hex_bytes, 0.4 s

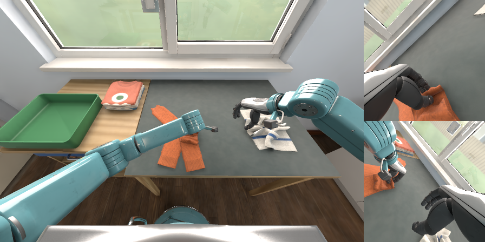R 239 379 300, 0 100 0, -38 0 93, 46, tips 15 16 125, 21 77 125, 4 78 125. L 43 514 349, 1 100 -2, 9 -2 -100, 14, tips 15 -30 124, 21 -58 126, 4 -59 126. Base. Head 0 52. Camera 1292, 0 78 62, 100 0 0

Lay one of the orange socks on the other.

80080080080080080084E80080080080080080080080080080A8347FE800800800FFF8067BD8048028677F180085B7FA800800800800800
